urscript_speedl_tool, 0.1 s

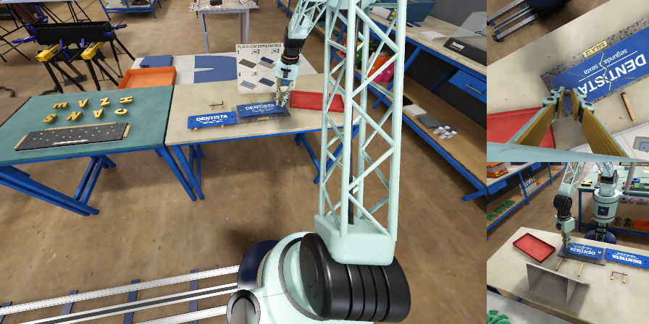R 235 613 902, 0 100 0, -90 0 43, 19. Base. Camera 1565, 0 81 58, 100 0 0

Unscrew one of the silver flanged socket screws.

speedl(in_tool([0.000, 0.000, 0.000, 0.00, 0.00, -1.53]), a=5)
rq_move(254)
set_base([0.000, 0.000, 0.00])
